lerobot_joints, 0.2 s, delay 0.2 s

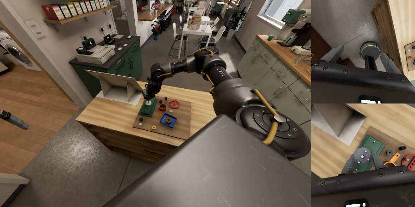R joints 86 44 -105 103 -58 -33 -30, 606 -312 149, 50 -6 -87, -11 -99 0, 47. L joints 119 36 -113 94 -84 23 144, 549 315 360, 0 0 -100, 0 -100 0, 110. Torso joints 870. Head -35 49. Camera 115 -44 712, 53 -37 -76, -57 -82 0
{"right_j1.pos": 85.9, "right_j2.pos": 43.6, "right_j3.pos": -105.4, "right_j4.pos": 102.5, "right_j5.pos": -58.0, "right_j6.pos": -33.5, "right_j7.pos": -30.3, "right_grip.pos": 43, "left_j1.pos": 119.0, "left_j2.pos": 36.3, "left_j3.pos": -112.8, "left_j4.pos": 93.5, "left_j5.pos": -84.0, "left_j6.pos": 22.7, "left_j7.pos": 143.7, "left_grip.pos": 100, "t1.pos": 869.9, "pan.pos": -34.5, "tilt.pos": 49.5}

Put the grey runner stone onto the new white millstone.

{"right_j1.pos": 84.2, "right_j2.pos": 43.4, "right_j3.pos": -105.6, "right_j4.pos": 101.5, "right_j5.pos": -56.0, "right_j6.pos": -34.3, "right_j7.pos": -31.9, "right_grip.pos": 34, "left_j1.pos": 119.0, "left_j2.pos": 36.3, "left_j3.pos": -112.8, "left_j4.pos": 93.5, "left_j5.pos": -84.0, "left_j6.pos": 22.7, "left_j7.pos": 143.7, "left_grip.pos": 100, "t1.pos": 869.9, "pan.pos": -34.5, "tilt.pos": 49.4}
